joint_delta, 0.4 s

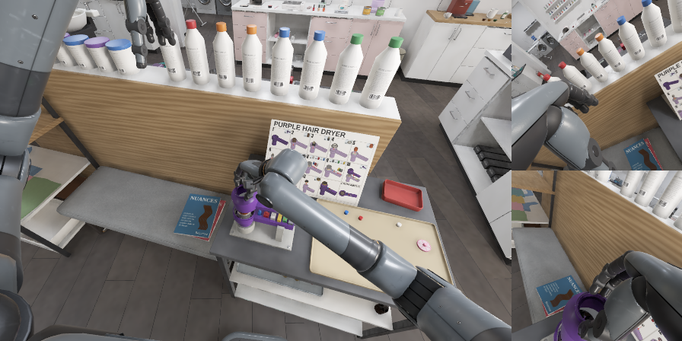R joints 29 21 -49 107 27 -65 39, 519 89 1093, -10 27 -96, 86 50 5, 41, tips 17 14 124, 26 69 124, 6 75 125, -14 43 57. L joints 59 59 -12 113 64 -112 44, 562 252 1470, 0 0 -100, -100 0 0, 96, tips 17 13 122, 29 -106 123, 6 -107 125, -18 -107 121. Torso joints 873. Base. Camera 129 10 1625, 66 7 -75, 10 -99 0

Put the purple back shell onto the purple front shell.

R480489480462465543501485t502521497i499491498m500488497r500499501 L498500502500500501499500 B500500500
